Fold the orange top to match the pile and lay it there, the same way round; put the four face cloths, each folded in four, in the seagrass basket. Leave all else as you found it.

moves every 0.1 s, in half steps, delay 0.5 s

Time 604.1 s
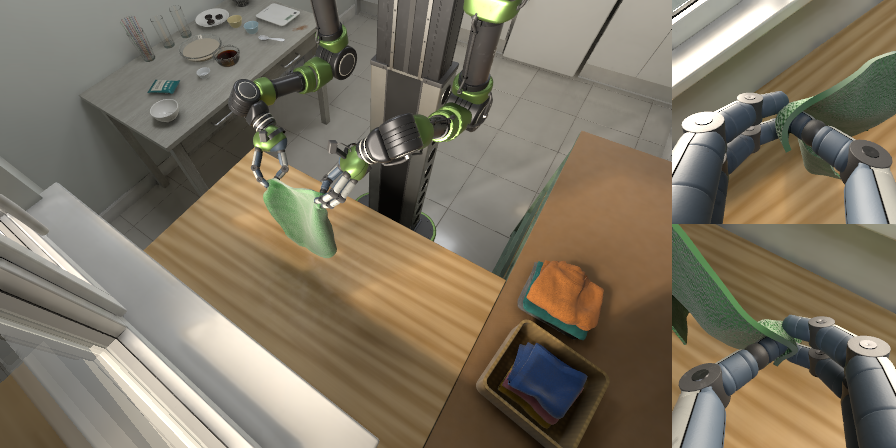C558 R441682400492559420401488501000t500495643i512508645m488507645e489663504 L480665370431555453467535588000t500507643i512495645m488494645e577663440

R490446505498510499500 L506488500515490507500
R492452506498510499500 L504488499513490506500
R494468505
R499484504500504500500
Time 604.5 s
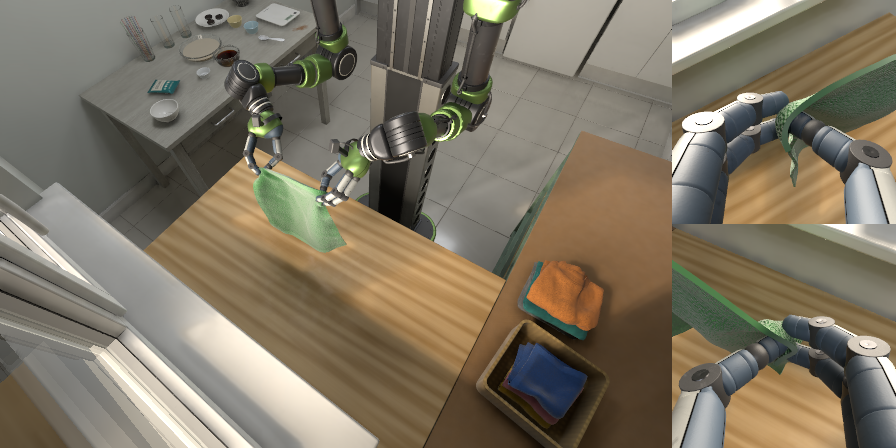C558 R439671401485559421401488510000t500495643i512508645m488507645e489663504 L481663370433558453458522588000t500507643i512495645m488494645e577663440

hold
R501498503
hold
hold
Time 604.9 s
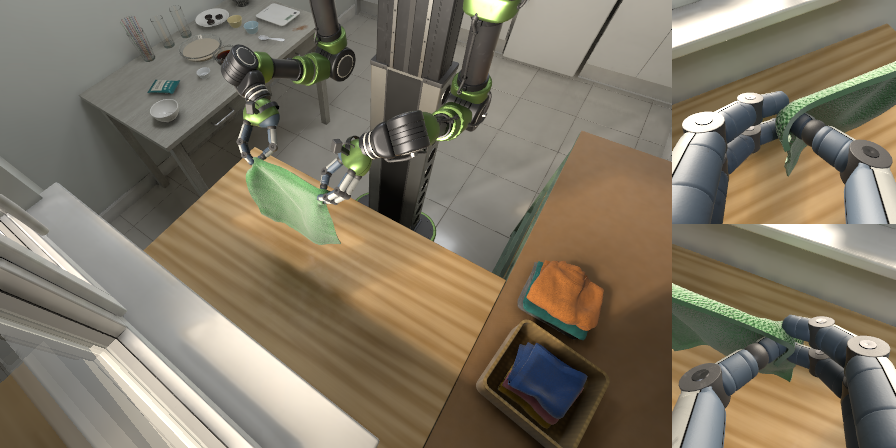C558 R437662402480559422402488516000t500495643i512507645m488507645e488663502 L482661370434559454452514587000t500507643i512495645m488494645e576663440

hold
hold
hold
hold
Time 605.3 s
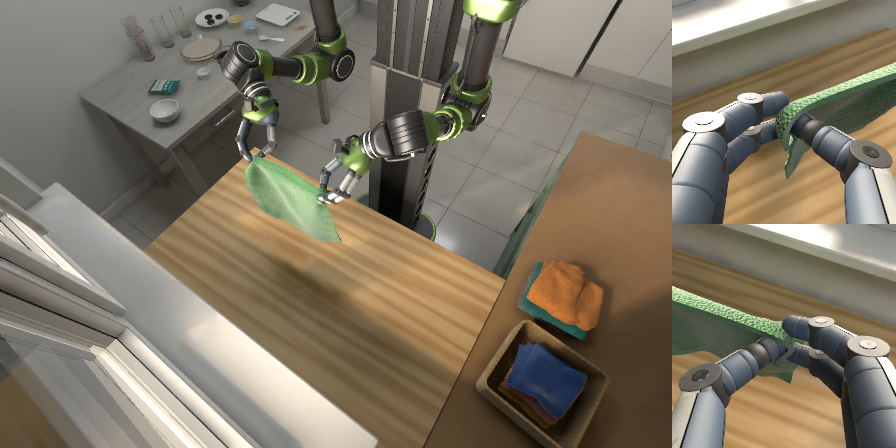C558 R437661402479559422402488517000t500495643i512507645m488507645e487663502 L482661370434559454451512586000t500507643i512495645m488494645e576663440

hold
hold
hold
hold
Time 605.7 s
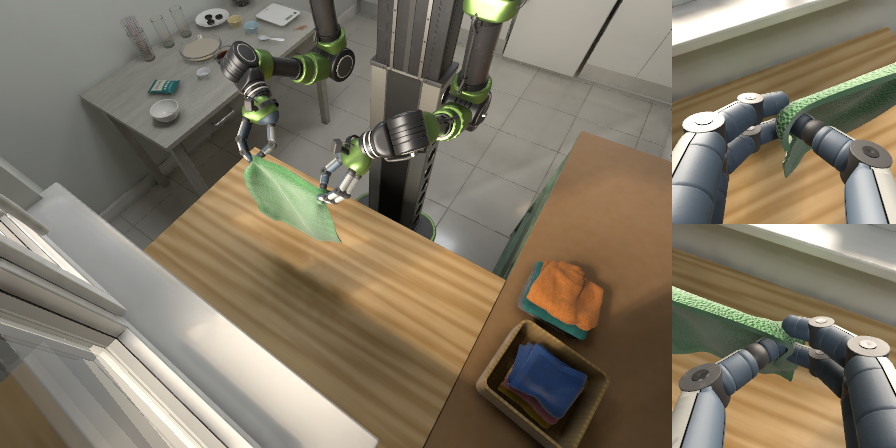C558 R437661402479559422402488517000t500495643i512507645m488507645e487663502 L482661370434559454451513586000t500507643i512495645m488494645e576663440

hold
hold
hold
hold
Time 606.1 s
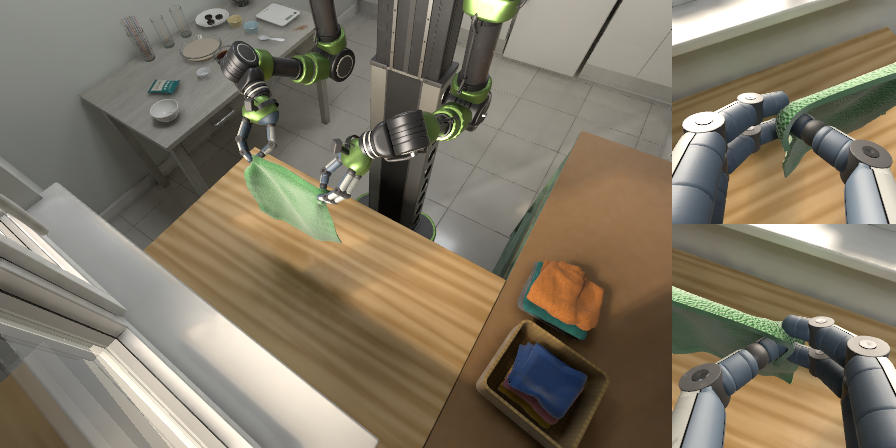C558 R437661402479559422402488517000t500495643i512507645m488507645e487663502 L482661370434559454451513586000t500507643i512495645m488494645e576663440

hold
hold
hold
hold
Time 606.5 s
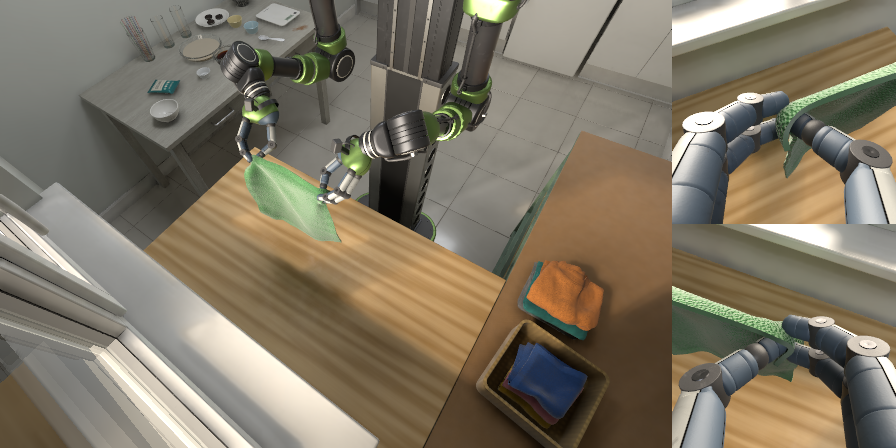C558 R437661402479559422402488517000t500495643i512507645m488507645e487663502 L482661370434559454451513586000t500507643i512495645m488494645e576663440

R499502502 L504502501
R499512502e500512500 L504512501e500512500
R499528502e500528500 L504528501e500528500
R501548503e502544501 L502546501e500544500
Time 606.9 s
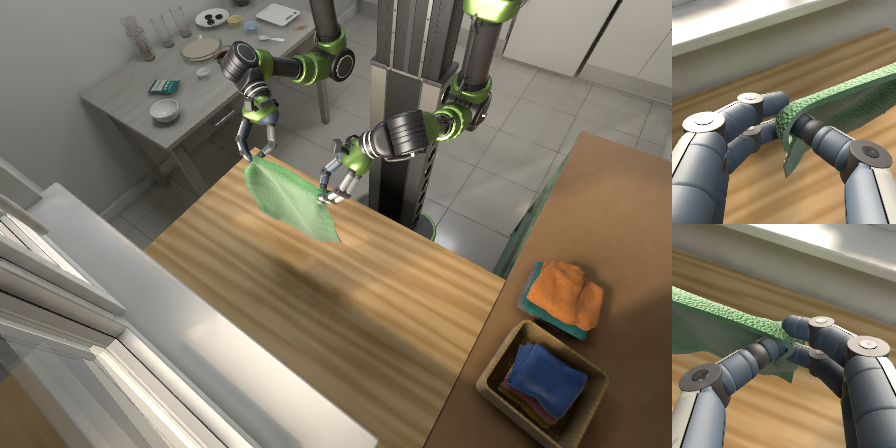C558 R437661402479559422402488517000t500495643i512507645m488507645e487663502 L482661370434559454451513586000t500507643i512495645m488494645e576663440

R501562503e503552503 L502562501e503552503
R501568503e505554504 L502566501e505554506
R501562503e503554503 L503562503e503554505
R501556503e502554501 L503556503e501554503
R501552503e500554500 L504554501e500554500
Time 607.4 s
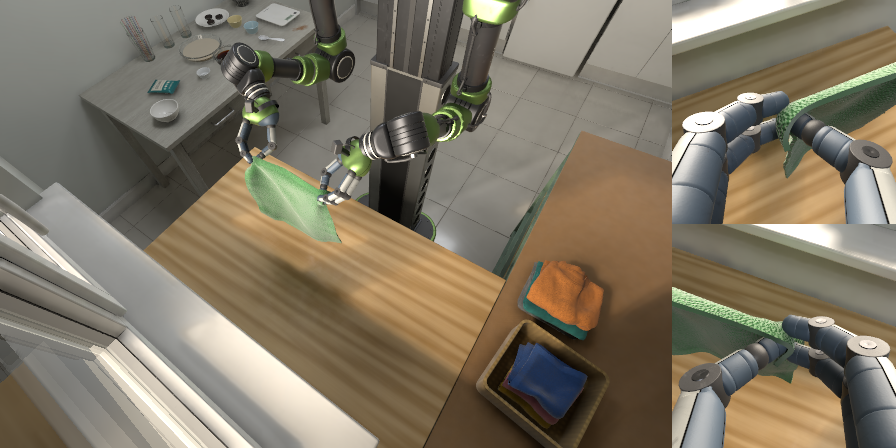C558 R437662402479559422402488517000t500495643i512507645m488507645e487664502 L482662370434559454451513586000t500507643i512495645m488494645e577664440

R501552503e500554500 L502552501e500554500
R499552502e498554499 L502552501e498554499
R499544502e497554497 L502544501e497554497
R499530502e495546494 L504530501e495546494
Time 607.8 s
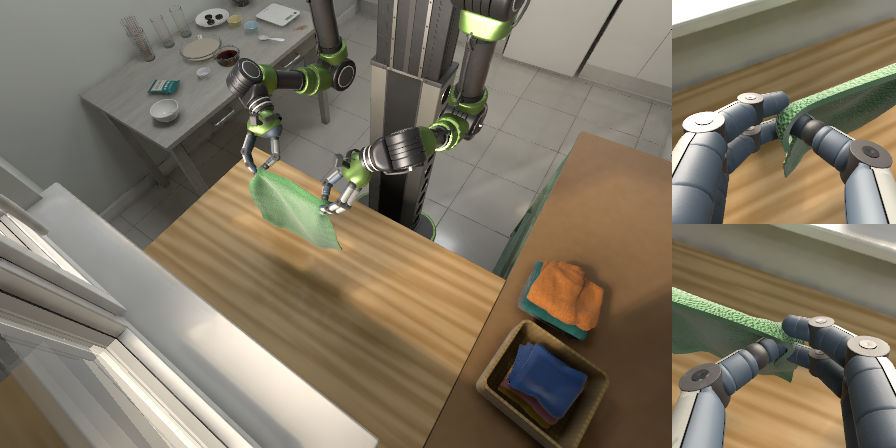C558 R437673402479559422402488517000t500495643i512507645m488507645e488673503 L482673370434559454451513586000t500507643i512495645m488494645e577673441

R501514503
hold
hold
hold
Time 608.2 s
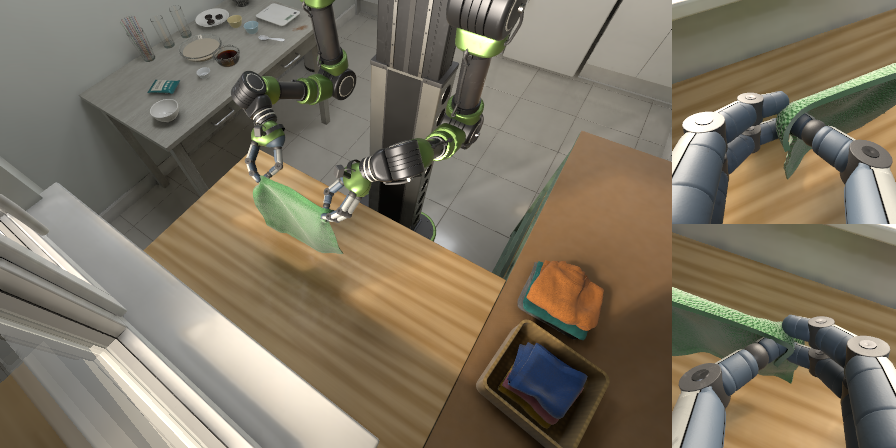C558 R437682402479559422402488517000t500495643i512507645m488507645e488682503 L482682370434559454451513586000t500507643i512495645m488494645e577682441

hold
hold
hold
hold
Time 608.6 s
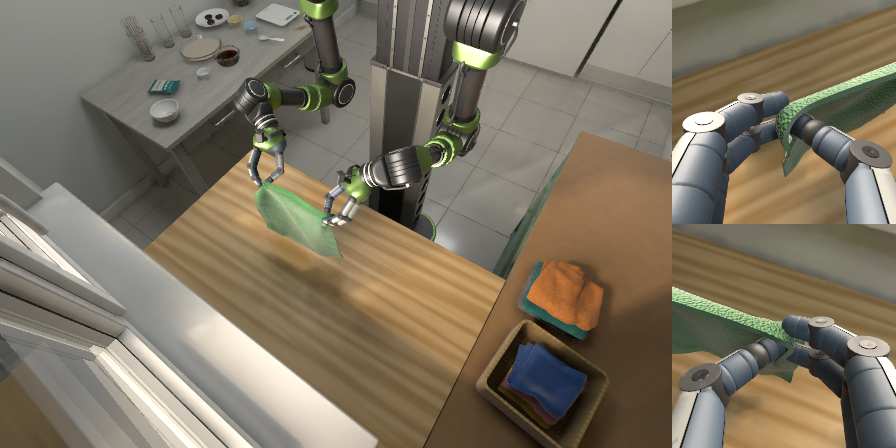C558 R437686402479559422402488517000t500495643i512507645m488507645e487688502 L482685370434559454451513586000t500507643i512495645m488494645e576688440

R501504503 L502506501
R501510503 L501510503
R501516503 L503516503
R501518503 L503520503
R501520503502500501500 L504522501
R502522501 L502524501
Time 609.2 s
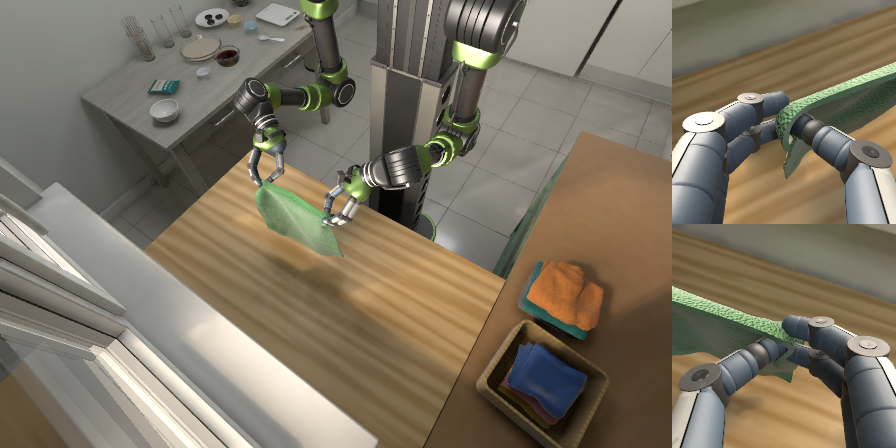C558 R437686402479559422402488517000t500495643i512507645m488507645e487688502 L482685370434559454451513586000t500507643i512495645m488494645e577688440

R499524497 L500526500
R494524492 L497526497
R490520486503498499500 L493522489501502498500
R485518481 L488520484
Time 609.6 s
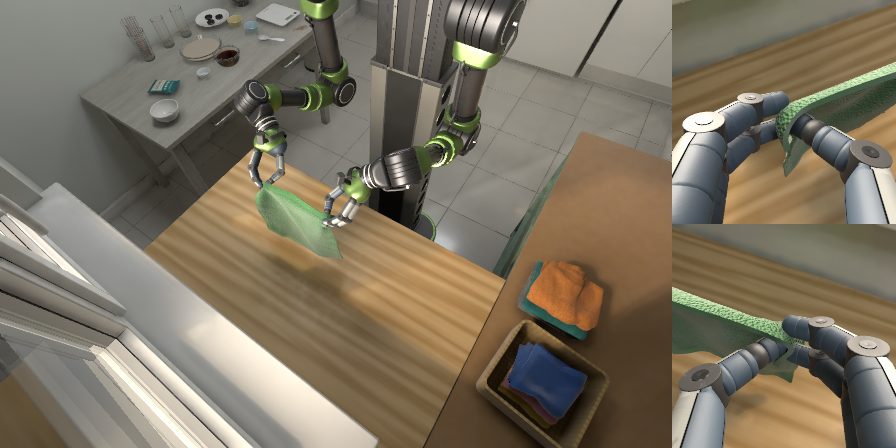C558 R437687402479559422402488517000t500495643i512507645m488507645e488688503 L482687370434559454451513586000t500507643i512495645m488494645e577688441

R483516476503498499500 L486518477503502499500
R481516473 L483518474503502499500
R481516473503498499500 L482516471503502499500
R483516476 L482516471
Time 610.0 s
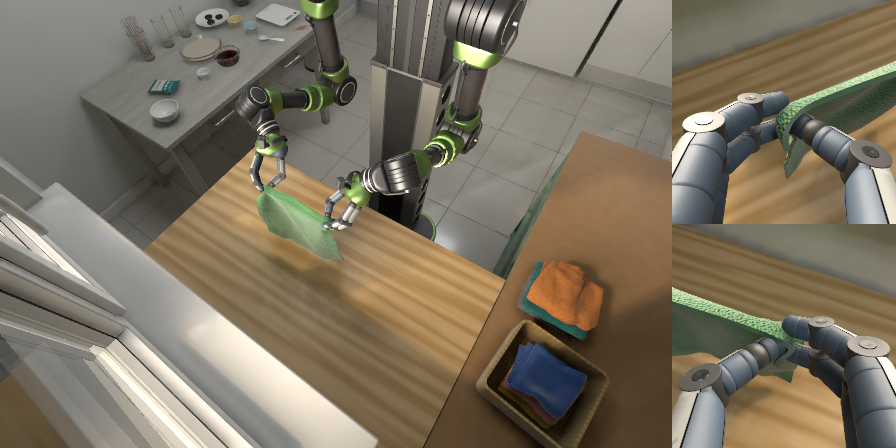C558 R437691401479560422402487517000t500495643i512507645m488507645e489688503 L482692370434559454451513586000t500507643i512495645m488494645e578687442

R482516478503498499500 L483516474503502499500
R484516478503498499500 L486516477
R483516480503498499500 L486516479503502497500
R485516481503498499500 L488518479
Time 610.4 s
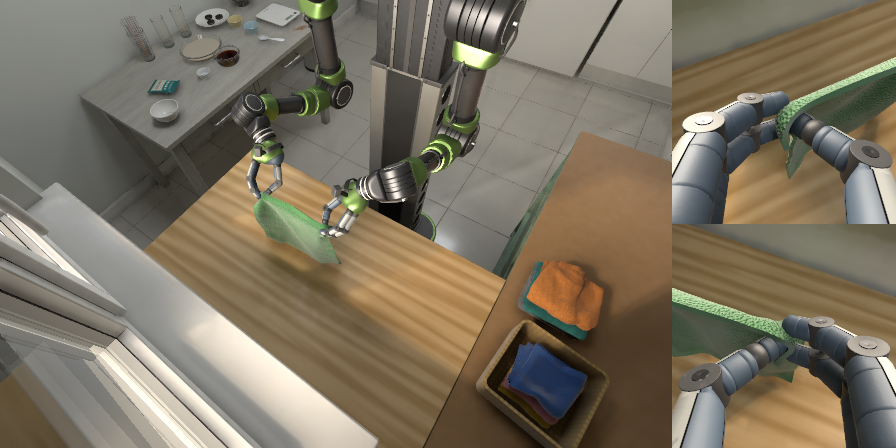C558 R434694397480561423402488516000t500495643i512507645m488507645e485688500 L479695366434560456453512587000t500507643i512495645m488494645e576688439

R485518481503498497500 L486518479503502497500
R486518479505498497500 L486518479503502497500
R486518479 L486518479503502497500
R486518479504498499500 L486518477
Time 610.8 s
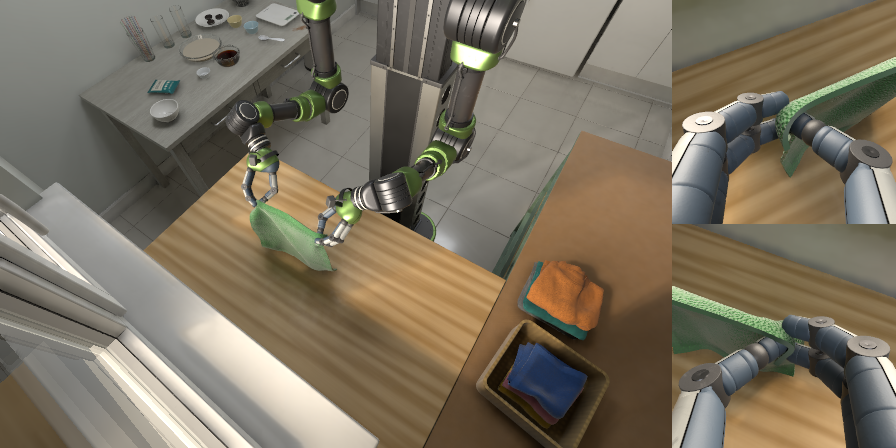C558 R431697393482562424402488514000t500495643i512507645m488507645e481689496 L476698362434561457454511588000t500507643i512495645m488494645e572689435

R485518481503498499500 L486518477503502499500
R485518481503498499500 L486518479503502499500
R485518481503498499500 L486518479503502497500
R485516481503498499500 L488518479503502497500
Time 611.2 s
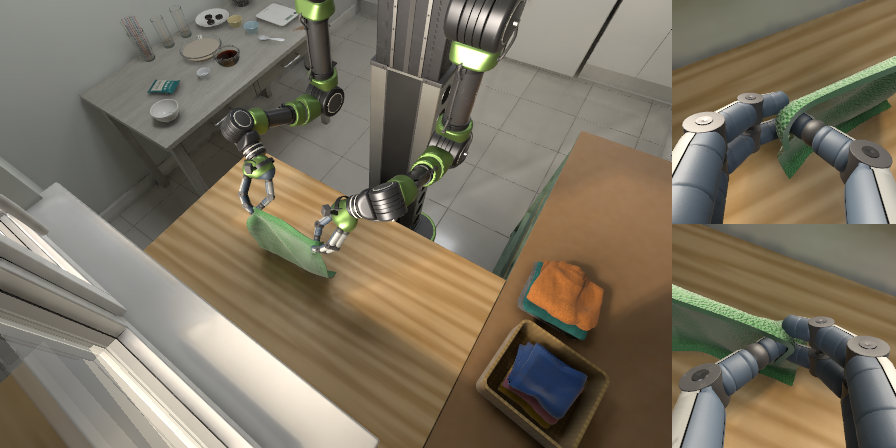C558 R428700389483564425401489513000t500495643i512507645m488507645e477689492 L474701358435563459455511589000t500507643i512495645m488494645e569689431

R485518481503498497500 L486518479503502497500
R485518481503498497500 L488520479
R487518481505498497500 L488520479503502497500
R487518481 L488520479503502497500
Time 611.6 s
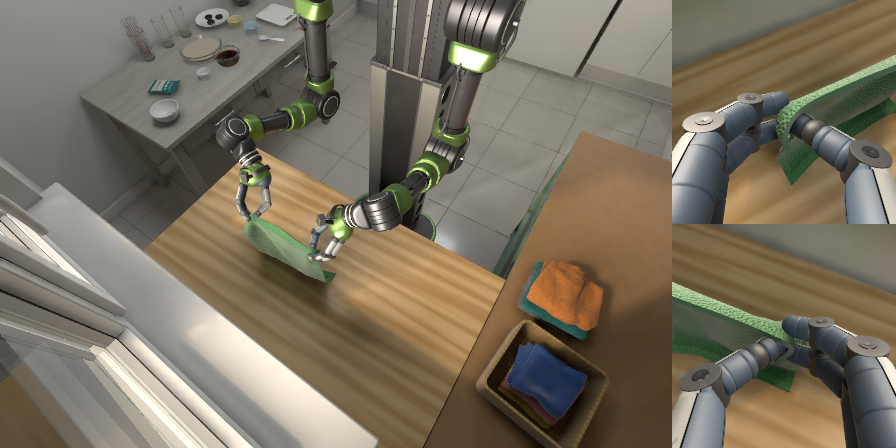C558 R426704385485565426401490511000t500495643i512507645m488507645e474689489 L471704354435565461456510589000t500507643i512495645m488494645e565689427

R487520481505498497500 L488518479505504497500
R485520481503498497500 L488520479505504497500
R485520481505496497500 L488520479505504497500
R485520481505496497500 L486520479503502497500
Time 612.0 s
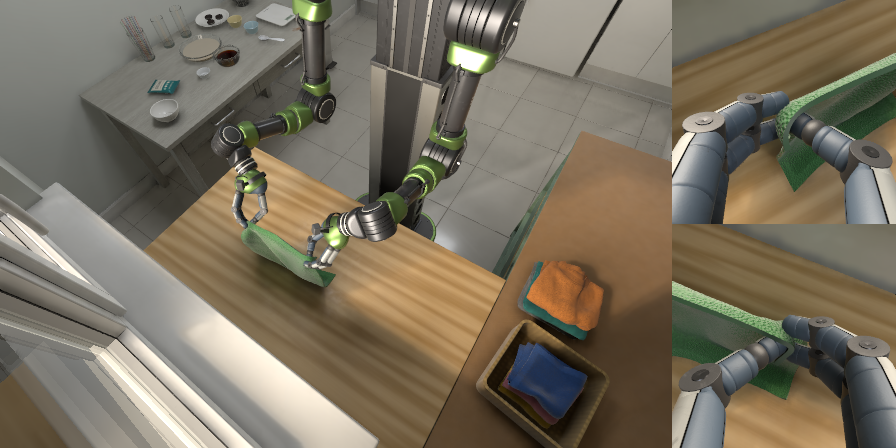C558 R423707382487567427401491510000t500495643i512507645m488507645e471689485 L468708350436567463457509590000t500507643i512495645m488494645e562689422

R487520481i500486494 L487520481503502497500
R486520483503498497500 L487520481503502497500
R486520483503498497500 L487520481505502497500
R486520483505498497500 L488520479505502497500
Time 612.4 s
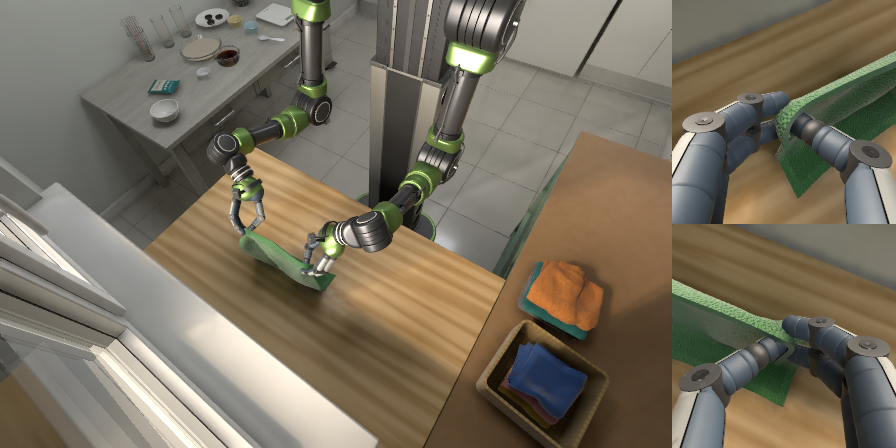C558 R421711378489569429401492509000t500495643i512507645m488507645e467688482 L466711347436569465459508591000t500507643i512495645m488494645e559688418

R486520483505498497500 L489520482505502497500
R488518484505498497500 L489518482503502497500
R490516486 L492516485503502497500
R493512489503498499500 L492512487
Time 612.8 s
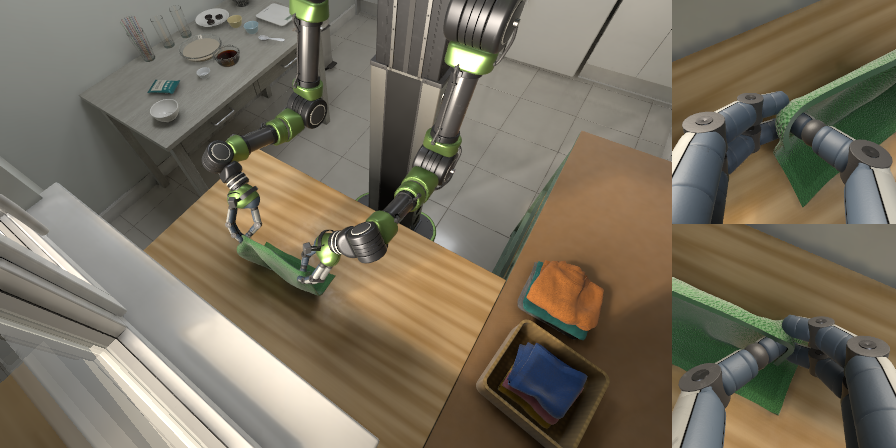C558 R418714375491571430400494506000t500495643i512507645m488507645e464688478 L463715343437571468461507592000t500507643i512495645m488494645e556688414

R494510492 L495512490503502499500
R495508494503498499500 L496508492
hold
hold
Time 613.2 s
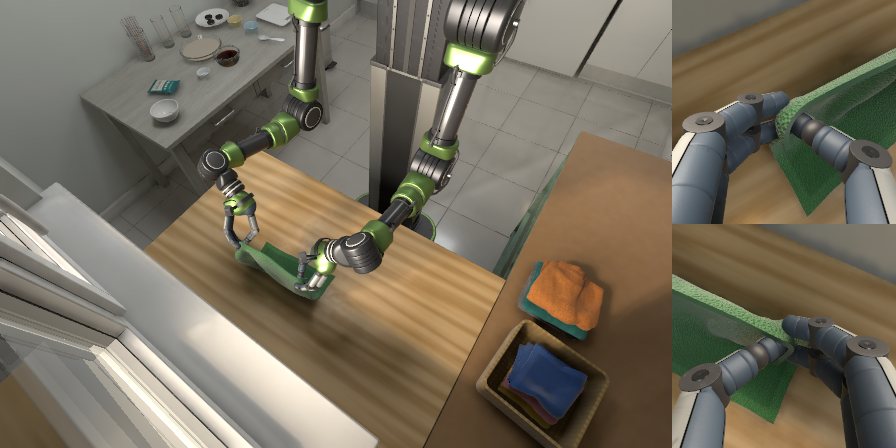C558 R416718372493573432400495505000t500494643i512507645m488507645e460686474 L461719340438573471462505592000t500507643i512495645m488494645e553686410

hold
hold
R499498497 L500500500
R497500495 L497502497501500498500
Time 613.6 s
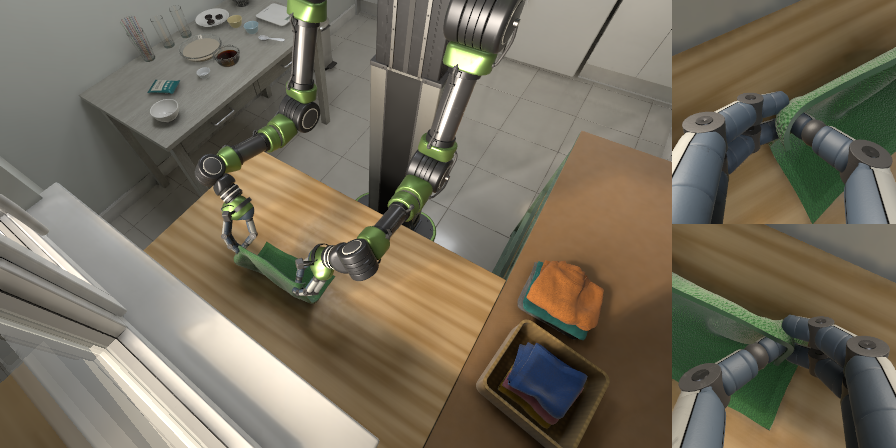C558 R415720370494574433400496504000t500494643i512507645m488507645e458686472 L459721338438574472463504593000t500507643i512495645m488494645e551686407

R494502492 L494504492
R492504491501498498500 L493504489503502499500
R491506489 L492506487503502499500
R490506486 L490506484503502499500
R488508484503500499500 L491508482
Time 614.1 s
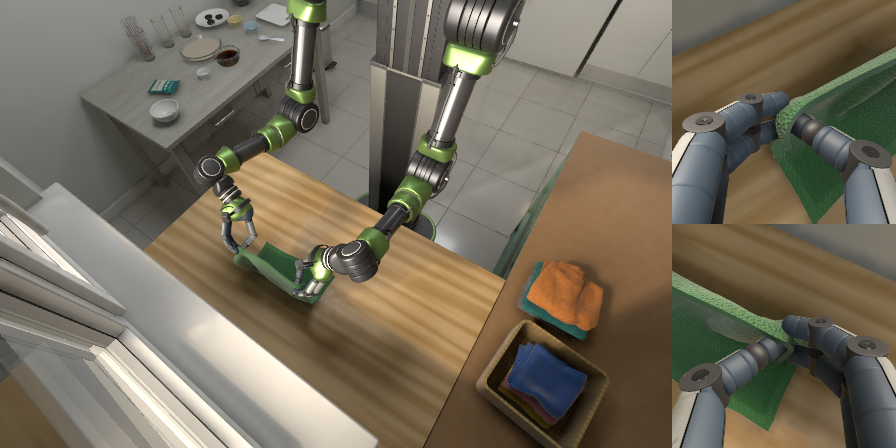C558 R414721369495574433400496504000t500494643i512507645m488507645e458685471 L459721337438574473463504593000t500507643i512495645m488494645e551685407

R488510484503500499500 L491510482503500499500
R488510484503498497500 L490510484503500497500
R490510486 L490512484503502497500
R490510486503498499500 L490512484503502497500
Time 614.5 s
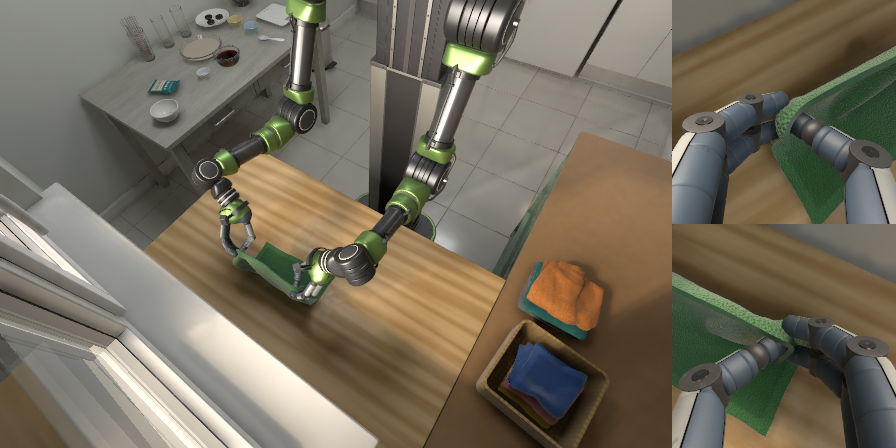C558 R413721368496574433400497503000t500494643i512507645m488507645e456685469 L458723336439575474464503593000t500507643i512495645m488494645e549685404

R490510486503498499500 L490512484503502499500
R492512487503498499500t500516491 L492512487503502499500
R493510489 L493510489
R494508492503500499500 L496510492503500499500
